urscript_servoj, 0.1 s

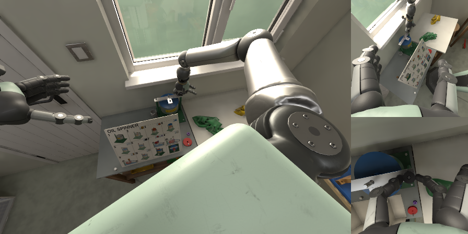R joints 93 50 -119 84 -57 -9 -122, 611 -410 213, 23 -14 -96, -41 -91 3, 23, tips 0 -21 145, 23 102 129, 0 19 146, -23 102 130. L joints 71 61 -38 131 -67 19 172, 456 87 586, 23 -78 -58, -97 -15 -18, 126, tips 0 76 145, 23 -74 147, 0 -74 147, -23 -74 147. Torso joints 845. Base. Camera 113 -38 839, 46 -30 -84, -54 -84 0
servoj([1.6244, 0.8784, -2.0770, 1.4674, -0.9984, -0.1654, -2.1319]) # right
rq_move(208) # right
set_thumb([0.000, -0.021, 0.145]) # right
set_index([0.023, 0.102, 0.129]) # right
set_middle([0.000, 0.019, 0.146]) # right
set_ring([-0.023, 0.102, 0.130]) # right
servoj([1.2436, 1.0561, -0.6561, 2.2782, -1.1775, 0.3267, 3.0084]) # left
rq_move(0) # left
set_thumb([0.000, 0.076, 0.145]) # left
set_index([0.023, -0.074, 0.147]) # left
set_middle([0.000, -0.074, 0.147]) # left
set_ring([-0.023, -0.074, 0.147]) # left
set_torso([0.845])
set_base([0.000, 0.000, 0.0000])

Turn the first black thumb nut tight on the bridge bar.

servoj([1.5689, 0.7719, -1.9967, 1.3497, -1.1676, -0.1886, -1.6657]) # right
rq_move(243) # right
set_thumb([0.000, -0.002, 0.137]) # right
set_index([0.023, 0.096, 0.135]) # right
set_middle([0.000, -0.008, 0.133]) # right
set_ring([-0.023, 0.096, 0.135]) # right
servoj([1.2441, 1.0551, -0.6565, 2.2779, -1.1779, 0.3260, 3.0084]) # left
set_base([0.000, 0.000, -0.0004])
